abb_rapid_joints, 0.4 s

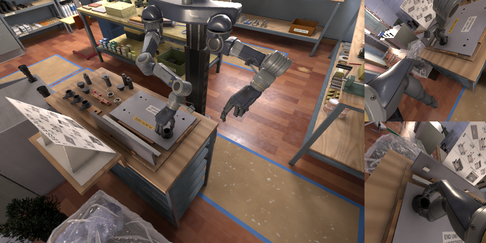R joints -29 77 -71 38 30 -91 89, 569 158 921, 0 -1 -100, 90 -43 0, 32, tips 15 23 124, 23 70 125, 6 70 125, -10 43 56, -22 42 51. L joints 81 81 -58 81 99 -91 -39, 449 440 1068, 0 0 -100, -79 62 0, 96, tips 15 12 123, 23 -106 124, 6 -106 125, -10 -40 66, -22 -39 60. Torso joints 566. Base. Camera 1001 509 1605, -57 -34 -75, -48 88 -4
T_ROB_R: MoveAbsJ [-28.8,77.5,-71.2,37.9,30.3,-91.0,88.7], vmax, fine, tool0;
T_ROB_R: g_MoveTo 31.9;
T_ROB_R: Set_thumb [15.0,23.0,124.1];
T_ROB_R: Set_index [23.3,69.5,124.6];
T_ROB_R: Set_middle [5.5,70.2,125.2];
T_ROB_R: Set_ring [-9.9,43.0,55.6];
T_ROB_R: Set_little [-21.8,41.5,50.8];
T_ROB_L: MoveAbsJ [81.5,80.7,-58.4,80.6,99.3,-91.2,-38.9], vmax, fine, tool0;
T_ROB_L: g_MoveTo 96.0;
T_ROB_L: Set_thumb [15.1,12.3,123.0];
T_ROB_L: Set_index [23.2,-105.6,124.3];
T_ROB_L: Set_middle [6.0,-106.2,125.3];
T_ROB_L: Set_ring [-9.7,-39.9,66.1];
T_ROB_L: Set_little [-21.6,-39.4,59.5];
Set_torso [565.8];
Set_base [0.0,0.0,0.0];

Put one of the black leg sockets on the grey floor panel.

T_ROB_R: MoveAbsJ [-29.1,76.3,-71.3,37.0,29.7,-89.6,89.1], vmax, fine, tool0;
T_ROB_R: g_MoveTo 16.5;
T_ROB_R: Set_thumb [18.1,61.1,108.1];
T_ROB_R: Set_index [21.3,50.6,118.6];
T_ROB_R: Set_middle [5.5,50.2,117.2];
T_ROB_R: Set_ring [-10.0,43.2,55.2];
T_ROB_R: Set_little [-21.4,41.5,50.9];
T_ROB_L: MoveAbsJ [81.4,80.7,-58.4,80.5,99.3,-91.2,-38.9], vmax, fine, tool0;
T_ROB_L: Set_thumb [15.1,12.0,123.1];
T_ROB_L: Set_index [23.1,-105.7,124.2];
T_ROB_L: Set_ring [-9.8,-40.2,66.3];
T_ROB_L: Set_little [-20.6,-38.8,59.2];
Set_base [-0.2,0.0,0.0];
